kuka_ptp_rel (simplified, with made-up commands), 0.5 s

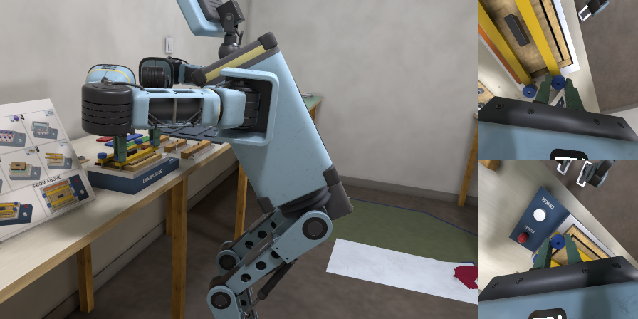R joints 125 14 -89 116 -85 91 -118, 367 -1 911, -1 -1 -100, -64 76 0, 26. L joints 123 48 -87 126 93 -92 119, 411 186 910, 1 0 -100, -66 75 -1, 26. Torso joints 359. Base. Camera -10 1227 1250, 7 -95 -29, -99 -9 6

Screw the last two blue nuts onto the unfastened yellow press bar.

R: PTP_REL {A1 2.64, A2 -0.04, A3 -2.35, A4 0.25, A5 1.07, A6 -2.54, A7 63.71}
R: GRIP(17.7)
L: PTP_REL {A1 -0.03, A2 -0.05, A3 0.11, A4 -0.22, A5 0.17, A6 0.02, A7 -63.79}
L: GRIP(18.0)
